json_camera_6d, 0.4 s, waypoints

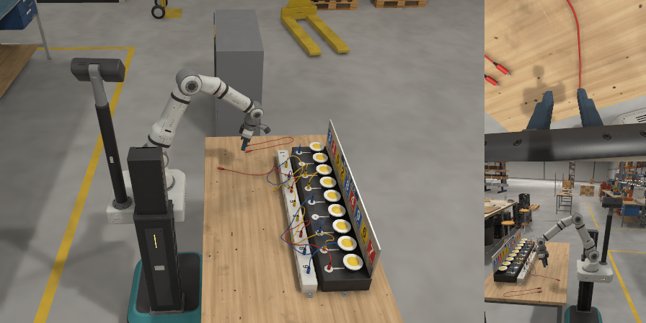R 11 -78 2256, -22 73 64, -26 59 -76, 33. Base. Camera 1480, 1 -79 -62
{"arm": {"position": [0.011, -0.078, 2.256], "rotation": [0.939, 0.338, -0.057, -0.259, 0.592, -0.763], "gripper": 0.033}, "base": [0.000, 0.000, 0.000]}

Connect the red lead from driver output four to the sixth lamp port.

{"arm": {"position": [-0.076, -0.007, 2.291], "rotation": [0.685, 0.691, 0.232, -0.327, 0.576, -0.749], "gripper": 0.033}, "base": [0.000, 0.000, 0.000]}
